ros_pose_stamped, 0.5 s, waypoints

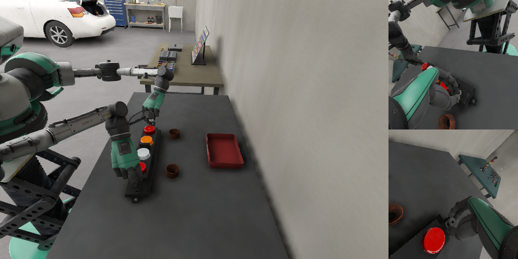R 533 -173 86, 2 0 -100, 40 -91 0, 20, tips 12 28 125, 24 63 124, 5 64 125, -10 43 56, -22 42 51. L 531 173 87, 0 0 -100, 51 86 0, 16, tips 15 -32 124, 23 -64 125, 5 -63 125, -10 -43 56, -22 -42 50. Base. Camera 690 -605 596, 5 81 -58, 100 -2 5
right_pose: {position: {x: 0.5326, y: -0.1727, z: 0.0865}, orientation: {x: -0.978, y: -0.207, z: -0.009, w: 0.001}}
right_gripper: {position: 0.0205}
right_thumb: {thumb_x: 0.0124, thumb_y: 0.0281, thumb_z: 0.1245}
right_index: {index_x: 0.0238, index_y: 0.0627, index_z: 0.1244}
right_middle: {middle_x: 0.0053, middle_y: 0.0645, middle_z: 0.1245}
right_ring: {ring_x: -0.0103, ring_y: 0.0430, ring_z: 0.0557}
right_little: {little_x: -0.0221, little_y: 0.0421, little_z: 0.0510}
left_pose: {position: {x: 0.5308, y: 0.1732, z: 0.0875}, orientation: {x: -0.263, y: -0.965, z: 0.002, w: 0.000}}
left_gripper: {position: 0.0164}
left_thumb: {thumb_x: 0.0154, thumb_y: -0.0325, thumb_z: 0.1242}
left_index: {index_x: 0.0234, index_y: -0.0643, index_z: 0.1253}
left_middle: {middle_x: 0.0050, middle_y: -0.0634, middle_z: 0.1254}
left_ring: {ring_x: -0.0102, ring_y: -0.0429, ring_z: 0.0559}
left_little: {little_x: -0.0220, little_y: -0.0419, little_z: 0.0505}
base: {forward: 0.0000, left: 0.0000, turn_left: 0.000}

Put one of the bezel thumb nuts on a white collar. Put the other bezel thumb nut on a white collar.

right_pose: {position: {x: 0.5312, y: -0.1732, z: 0.0861}, orientation: {x: -0.718, y: -0.696, z: -0.003, w: 0.000}}
right_gripper: {position: 0.0320}
right_thumb: {thumb_x: 0.0149, thumb_y: 0.0219, thumb_z: 0.1241}
right_index: {index_x: 0.0237, index_y: 0.0687, index_z: 0.1254}
right_middle: {middle_x: 0.0063, middle_y: 0.0695, middle_z: 0.1255}
right_ring: {ring_x: -0.0103, ring_y: 0.0408, ring_z: 0.0619}
right_little: {little_x: -0.0222, little_y: 0.0410, little_z: 0.0551}
left_pose: {position: {x: 0.5309, y: 0.1724, z: 0.0860}, orientation: {x: 0.156, y: -0.988, z: 0.000, w: 0.000}}
left_gripper: {position: 0.0279}
left_thumb: {thumb_x: 0.0158, thumb_y: -0.0241, thumb_z: 0.1244}
left_index: {index_x: 0.0236, index_y: -0.0711, index_z: 0.1254}
left_middle: {middle_x: 0.0049, middle_y: -0.0703, middle_z: 0.1257}
left_ring: {ring_x: -0.0102, ring_y: -0.0419, ring_z: 0.0569}
left_little: {little_x: -0.0220, little_y: -0.0409, little_z: 0.0515}
base: {forward: 0.0001, left: 0.0000, turn_left: 0.000}
